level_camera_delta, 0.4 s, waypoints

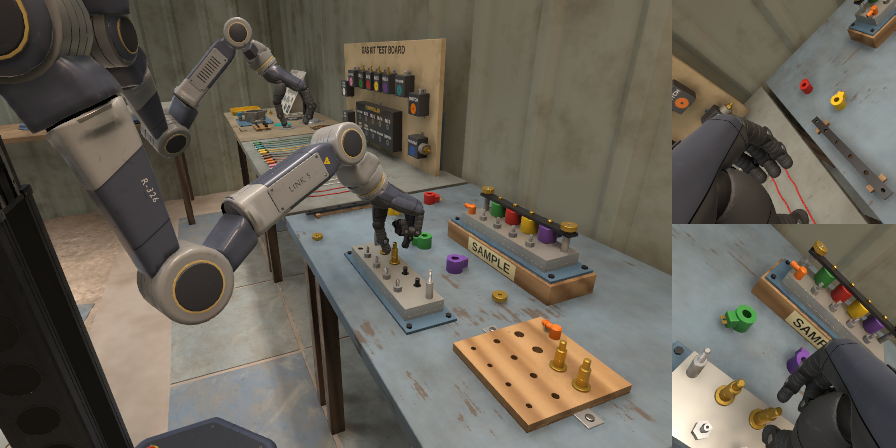R 95 353 681, 0 100 0, 92 0 39, 13, tips 15 27 125, 15 67 125, 7 43 73, -10 40 64, -21 39 59. L -115 174 1055, 0 100 0, -99 0 -15, 39, tips 15 -20 124, 21 -75 125, 4 -74 125, -12 -75 122, -27 -77 109. Base. Camera 425, -2 41 91, 100 5 0

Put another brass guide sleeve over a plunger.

R546462433501506500501t500499500i500500500m500500502r500500502l500500500 Lt500500500i500500500m500500500l500500500 B500500500
